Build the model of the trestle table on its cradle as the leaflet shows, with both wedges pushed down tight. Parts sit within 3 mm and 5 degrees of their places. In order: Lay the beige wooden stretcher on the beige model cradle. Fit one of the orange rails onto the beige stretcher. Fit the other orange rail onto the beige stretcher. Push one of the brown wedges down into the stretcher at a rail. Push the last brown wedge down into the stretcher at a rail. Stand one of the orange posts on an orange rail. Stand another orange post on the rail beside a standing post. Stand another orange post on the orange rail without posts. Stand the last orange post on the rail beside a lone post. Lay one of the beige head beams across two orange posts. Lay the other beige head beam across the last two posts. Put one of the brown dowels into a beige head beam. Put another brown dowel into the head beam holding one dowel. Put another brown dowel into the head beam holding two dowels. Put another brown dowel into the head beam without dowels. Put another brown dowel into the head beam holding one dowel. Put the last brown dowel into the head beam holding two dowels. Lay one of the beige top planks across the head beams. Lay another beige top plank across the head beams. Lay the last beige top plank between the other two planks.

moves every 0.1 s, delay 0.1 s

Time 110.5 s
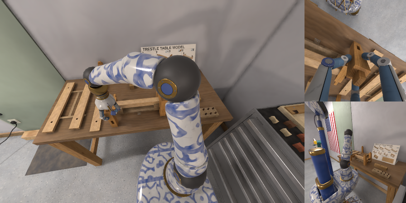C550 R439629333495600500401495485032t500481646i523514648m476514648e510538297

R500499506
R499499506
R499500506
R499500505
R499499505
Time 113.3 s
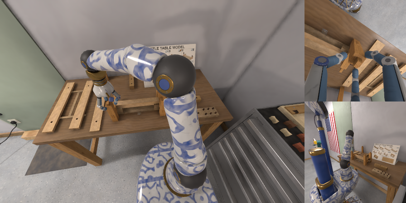C550 R438616343495600500401495485056t500466647i532519647m467519647e509541301

R510467521502510501500
R517481534503516501500
R522495543504521501500
R523502547504523502500
R524503547505523503500
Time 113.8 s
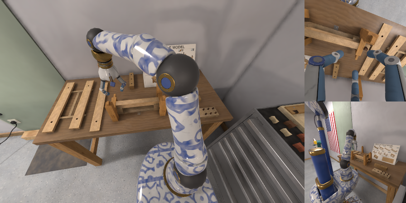C550 R446605360493600507401493513066t500459647i536521647m464520647e511540302

R524502547505523504500
R524502547505523504500
R523502547505522505500
R523502546505522505500
R524502546505523506500
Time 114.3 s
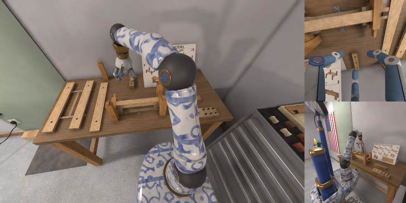C550 R459606387491598518417483553066t500459647i536521647m464520647e513544310

R523502547505522506500
R523502547505522507500
R523502547505522507500
R523502545504521507500
R521502542504520508500
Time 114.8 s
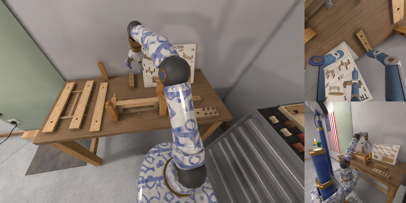C550 R471607413489595529449470581066t500459647i536521647m464520647e513552321

R516502533504516506500
R511501522503510504500
R505500511502505502500
R502499504
hold
